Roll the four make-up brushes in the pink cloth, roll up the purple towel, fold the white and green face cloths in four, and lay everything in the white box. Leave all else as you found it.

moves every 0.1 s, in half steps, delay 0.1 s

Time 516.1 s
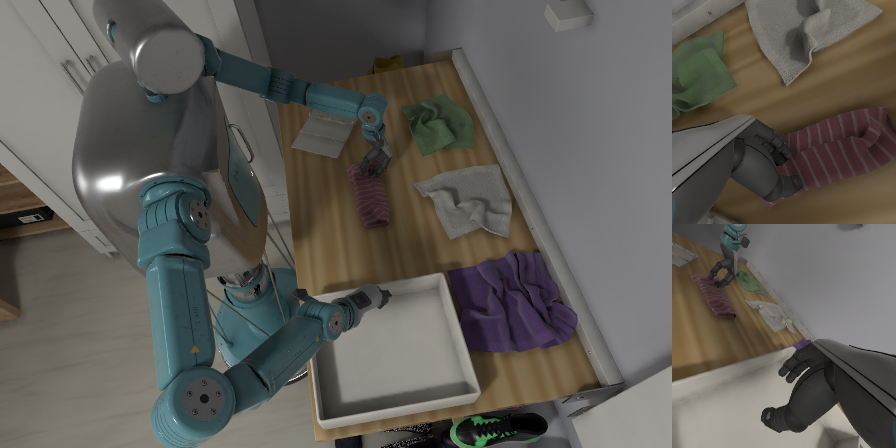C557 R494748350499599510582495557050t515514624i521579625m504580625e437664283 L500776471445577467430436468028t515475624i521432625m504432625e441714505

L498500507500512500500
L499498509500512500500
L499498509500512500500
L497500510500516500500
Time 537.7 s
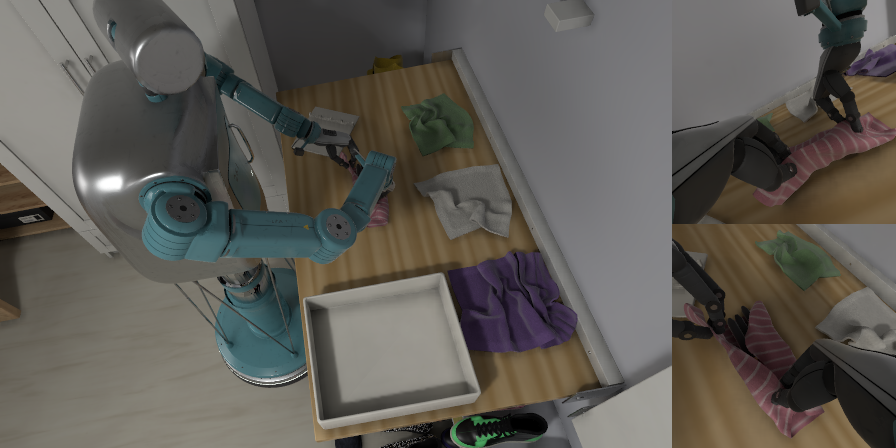C557 R499775447446584499575548546000t512539625i517549625m505551625e479703370 L486769476525594477405520477000t517458622i521444625m504445624e392716525

R483482489515510484500 L498500501499498498500
R479484488517510481500e499508437 L496500501
R479486488517510481500 L496500501501498497500
R479490488517510481500 L496500501
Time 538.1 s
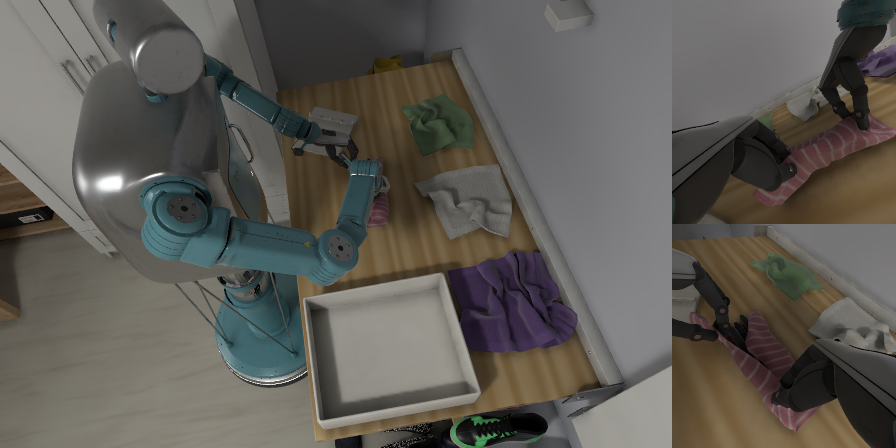C557 R495772445459590514584531545000t513538625i517549625m505551625e479705357 L485769476527594477405521476000t517458622i521444625m504445624e391716525

R477494489516510479500 L496500499501500496500
R476496487514510480500 L492502501501500496500
R474500488513508478500 L489502500502498495500
R473504489513510478500 L485506499502498495500
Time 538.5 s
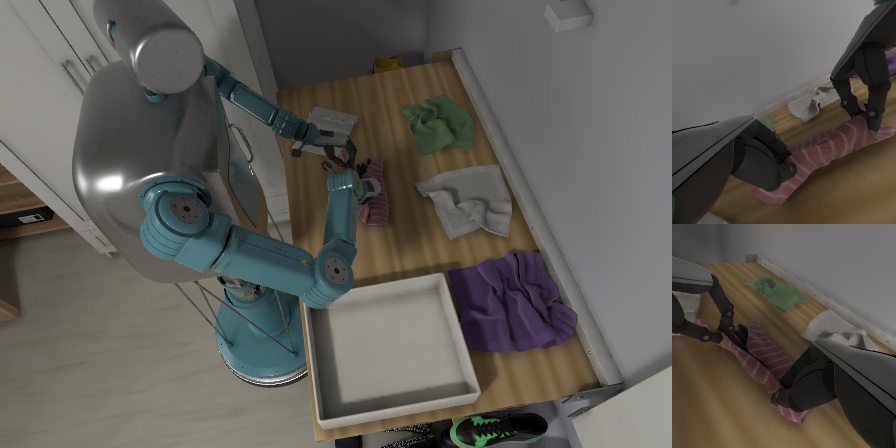C557 R492771443472593525590516542000t513538625i517548625m505550625e474711348 L484770476529593478406524476000t517458622i521444625m504446624e389717524

R470508487515510478500i502486494 L478510497504498494500
R472510487513510478500 L474514499506498494500
R472514487510508480500 L475516496506498494500
R475514490507508483500 L478518497504498494500
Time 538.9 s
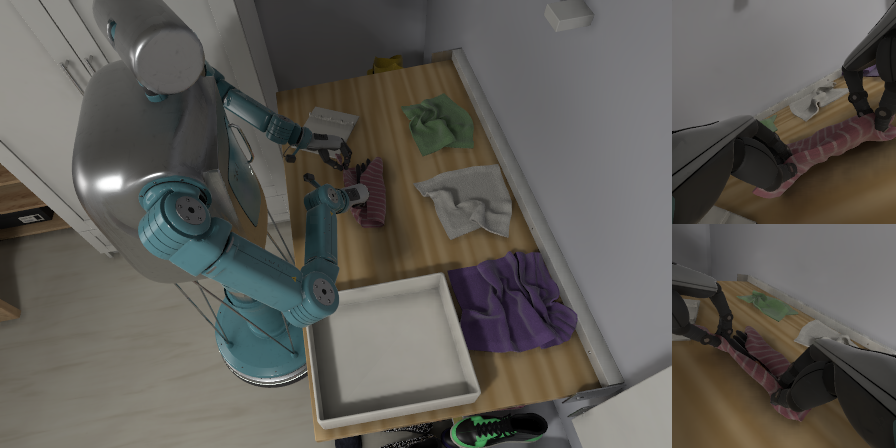C557 R486772442489593536593497536000t514538625i521549625m505550625e464718342 L480772475533592481407528476000t517458622i521444625m504445624e383719520

R480516492505506485500 L480518499505498496500
R483520493504506488500e472518493 L483520500505498496500
R482524492504506488500 L485522499
R485526493503504490500 L487526500504498499500
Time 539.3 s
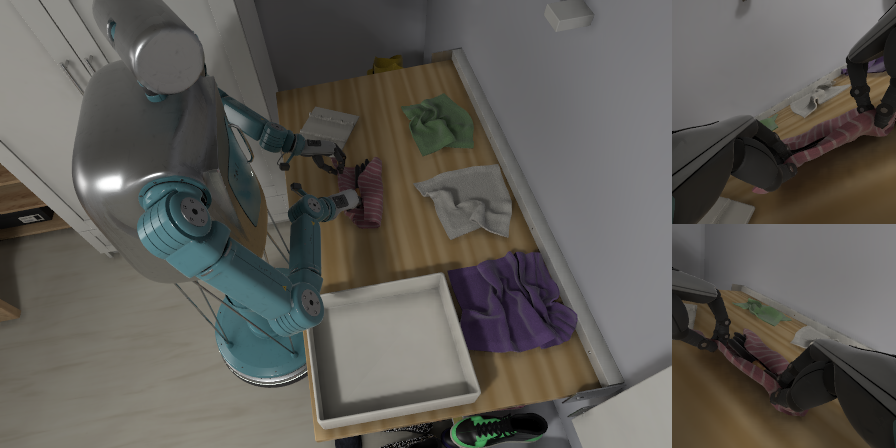C557 R482775441500592540594486532000t514538625i521548625m505550625e457723341 L476776474536592484408532476000t517458622i521444625m504445624e378720517

R487526494502502493500 L487526500504498499500
R490524495501502496500 L490522501
R492520496 L492518503502500499500
R497512497499500498500 L496510501
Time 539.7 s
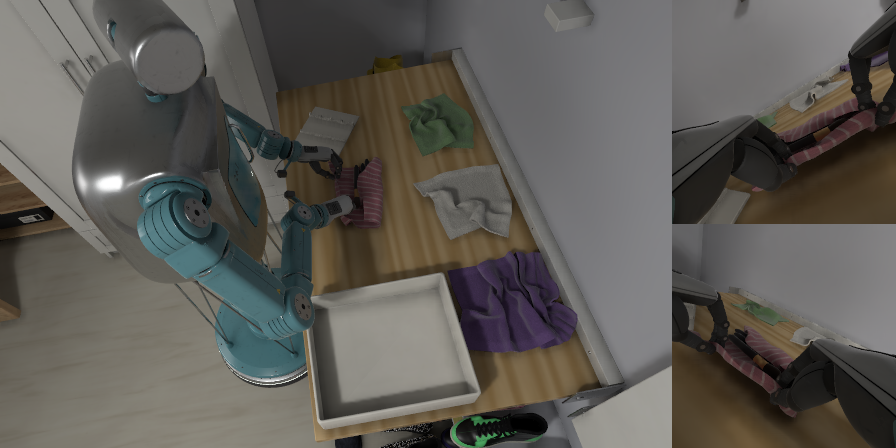C557 R479780440505591542594481529000t514538625i521548625m505550624e453725341 L474780474537592486409533476000t517458622i521444625m504445624e375721513

hold
L501502502
hold
hold
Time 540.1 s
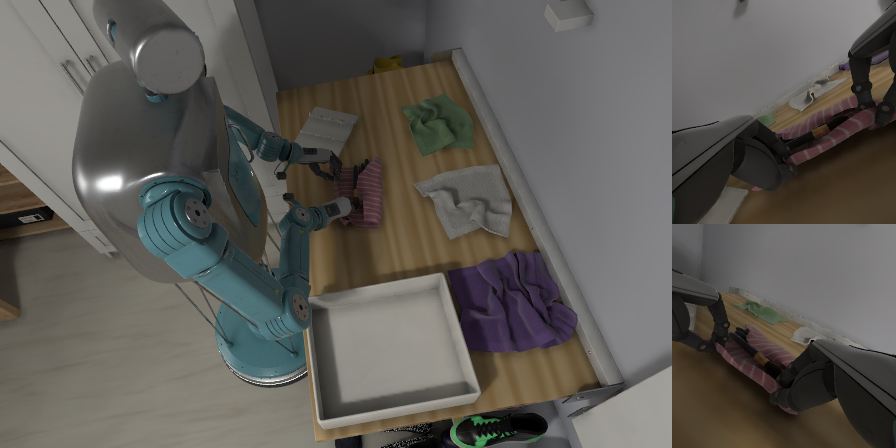C557 R479780440506591542594480530000t514538625i521548625m505550624e453726341 L473781474537592486409534476000t517458622i521444625m504445624e375722513

hold
hold
hold
R502504499 L503500501
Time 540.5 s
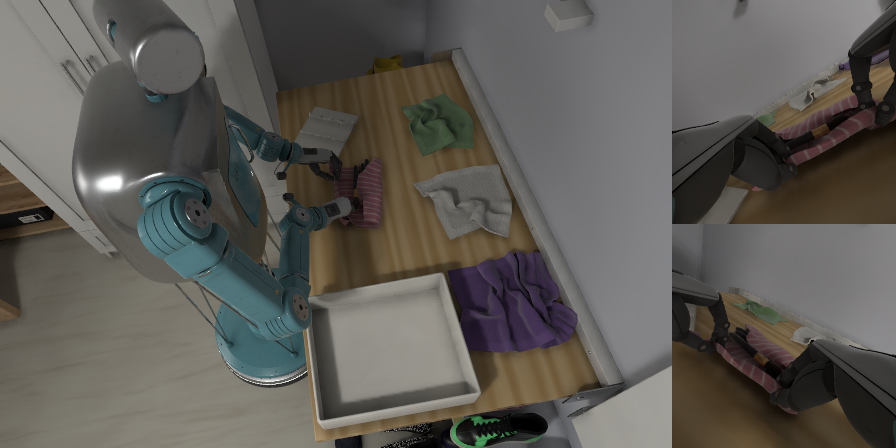C557 R479780440506591542594480529000t514538625i521548625m505550624e453726341 L473781474537592486409534476000t517458622i521444625m504445624e375722513

R503504501498500501500 L502500499
L502500499503500501500
hold
R502502499 L502498499500500500500
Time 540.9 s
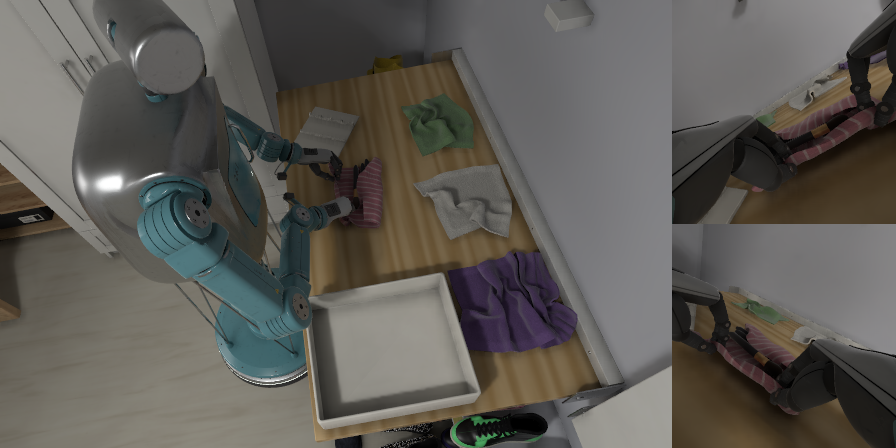C557 R479781440505591541594481530000t514538625i521548625m505550624e453726341 L474781474537592488409533477000t517458622i521444625m504445624e376722513

L500500500
hold
hold
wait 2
Lt500488496i499510496m500503499
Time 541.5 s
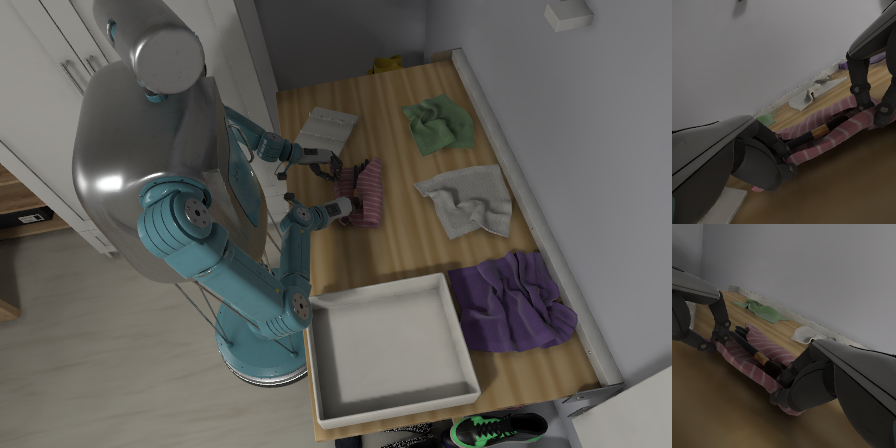C557 R479781440505591541594481530000t514538625i521548625m505550624e453726341 L474781474537592487409533476000t517458622i521444625m504445624e376722512

L500498500501500502500t499493497i499507497m500501499
L497498499t498502501i499501500m500497501
L497498499501502502500t498509502i500496500m500494501
L497498499501502504500t498509502i500495500
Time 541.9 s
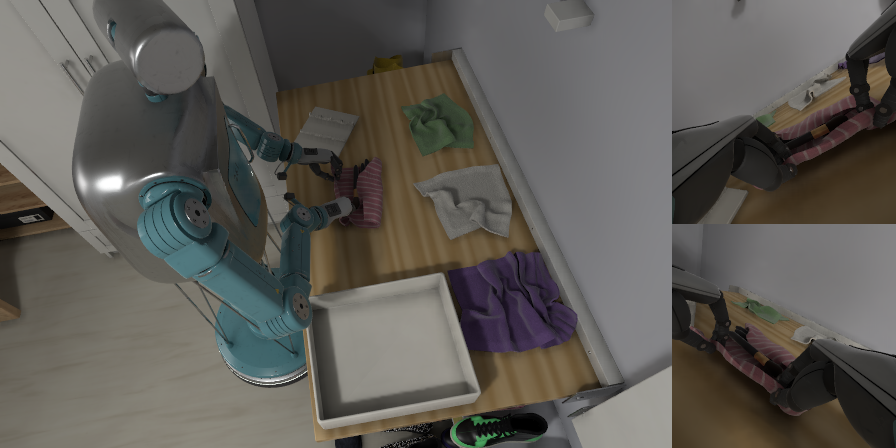C557 R480781440505591541594481530000t514538625i521548625m505550624e453726341 L473781474536593487408532477005t516462624i521443625m504441625e376722513

Lt499511502i500492501m500493501
L500496500499500503500t500504501i500497501m500498501
L500494500499500504500t500506500i500494500m500495500
L502492499t500501500i500499500m500499500
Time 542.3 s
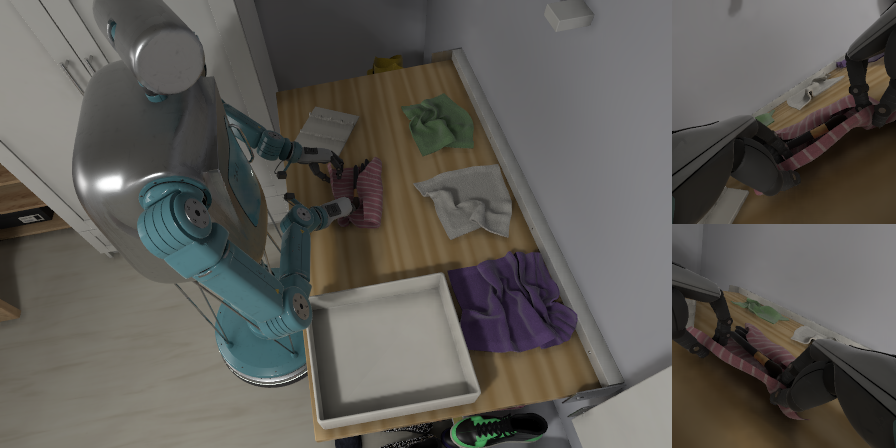C557 R479781440505591541594481530000t514538625i521548625m505550624e453726341 L473780474533594488407530477019t515470625i521436625m504436625e377721515

L502490499501502504500t500506500i500494500m500494500e514494514
L502484499501502504500t500502500i500499500m500498500e514492516
L503480501501500504500t500507500i500494500m500493500e512494517
L502482499501500504500t500501500i500499500m500499500e511496513
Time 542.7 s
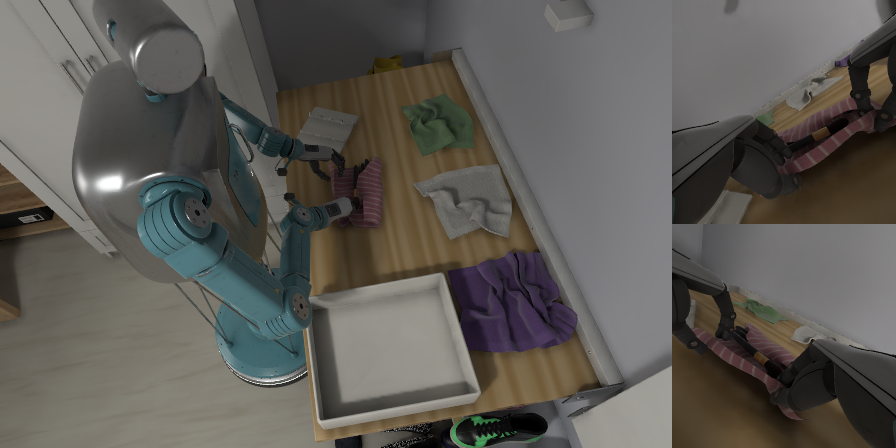C557 R479781440505591541594481530000t514538625i521548625m505550624e453726341 L473777474531594488406528478029t515475625i521431626m504431625e379720517

L504482499502500506500t500506500i500494500m500494500e512496510
L504482501502502506500t500501500i500499500m500499500
L504486501502502506500t500507500i500494500m500494500
L504490501t500501500i500499500m500499500
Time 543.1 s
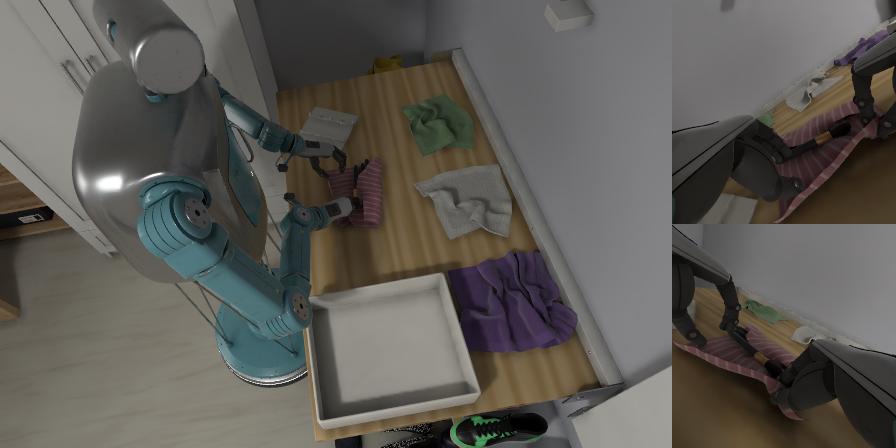C557 R480781440505591541594481530000t514538625i521548625m505550624e453726341 L474774474527596489405525479035t515478625i521428626m504428625e382719520

L506492500502500506500t500506500i500494500m500494500
L509492501502502506500t500501500i500499500m500499500
L511494502502502506500t500506500i500494500m500494500
L513496502502502506500t501501500i500499500m500499500
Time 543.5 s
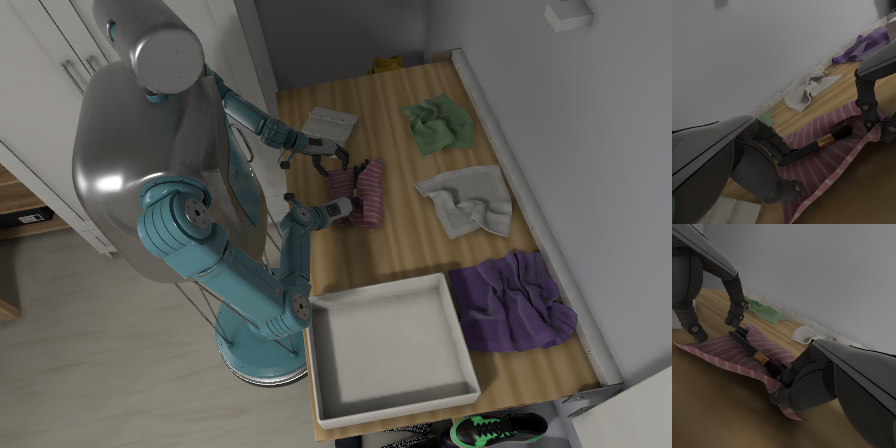C557 R479781440505591541594481530000t514538625i521548625m505550624e453726341 L476772474523597490404521481045t515483625i521423626m504422626e385719521

L519496500502504506500t501506500i500494500m500494500
L522494501502504506500t500501500i500499500m500499500
L522494503502504506500t500507500i500494500m500494500
L524496502502504506500t500502500i500499500m500499500
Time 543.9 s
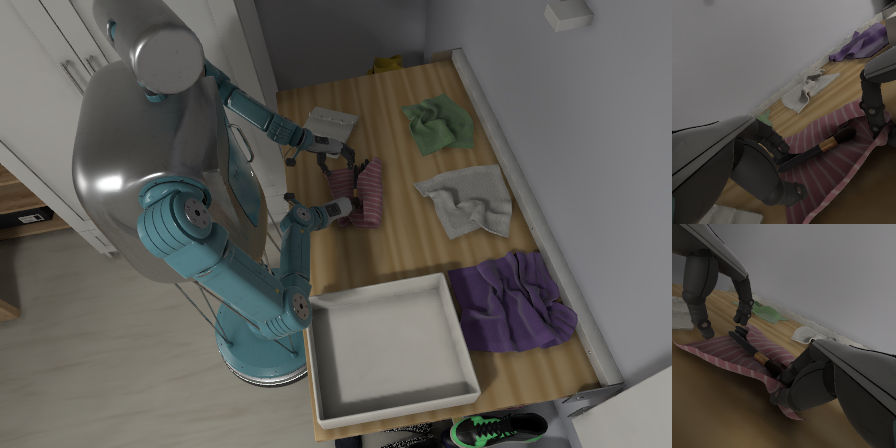C557 R479781440505591541594481530000t514538625i521548625m505550624e453726341 L480771474519598491403518483052t515486625i521420626m504419626e390719521

L526498501502504506500t500507500i500494500m500494500
L525498499502506506500t500502500i500498500m500498500
L526498501504506505500t500507500i500493500m500493500
L528498501504504505500t500503500i500497500m500497500
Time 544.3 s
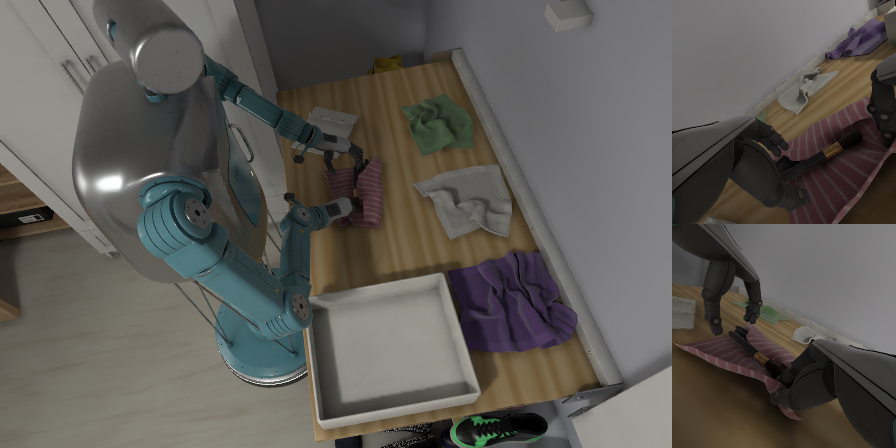C557 R479781440505591541594481530000t514538625i521548625m505550624e453726341 L485771474515599493402514487062t515492625i521415626m504415626e397719522

L528498501502504506500t500508500i500492500m500492500
L526498501502504506500t500504500i500496500m500497500
L526500501502504506500t500508500i500492500m500492500
L526504501502504506500t500504500i500496500m500496500
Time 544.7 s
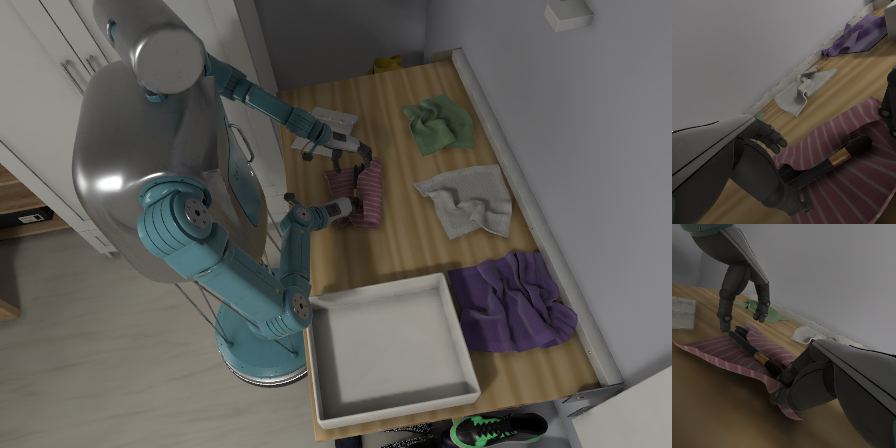C557 R479781440505591541594481530000t514538625i521548625m505550624e453726341 L490771475511599494401510490076t515499625i521408626m504408626e403720521

L526508501502506506500t500509500i500492500m500491500
L526512501503506508500t500504499i500496499m500496499
L528514501502504506500t500508499i500493499m500492500
L528514501504504505500t500504499i500496499m500496499
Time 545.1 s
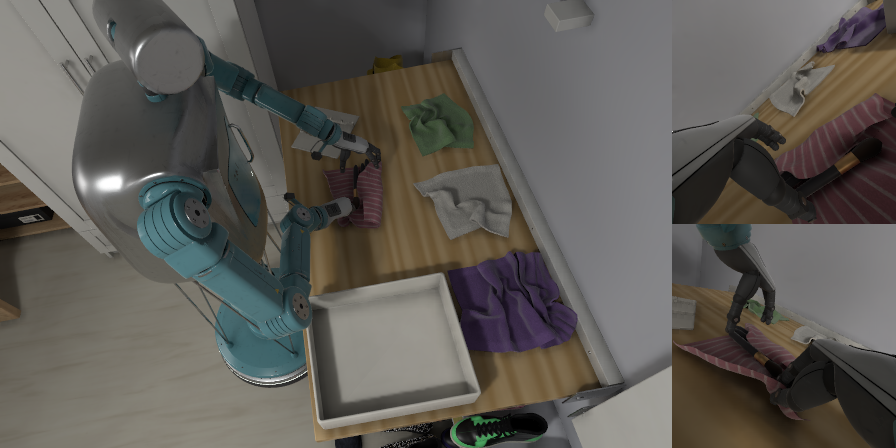C557 R479781440505591541594481530000t514538625i521548625m505550624e453726341 L496774475506600495400506494095t515508624i521398625m504398625e409720520

L523514500504504505500t500506499i500495499m500494500
L518510502
L509506501
Li500499500
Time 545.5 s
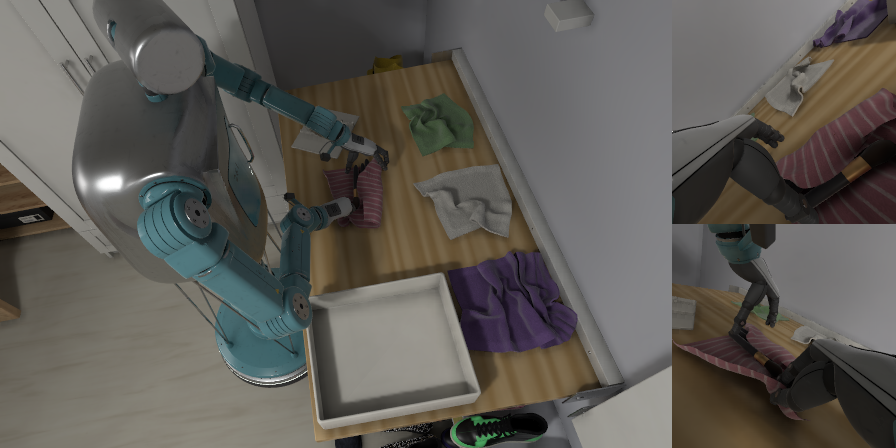C557 R479781440505591541594481530000t514538625i521548625m505550624e453726341 L499775475504600497400504496096t515512623i521395624m504394625e413720518

hold
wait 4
L500502500
L500508500
L500512500
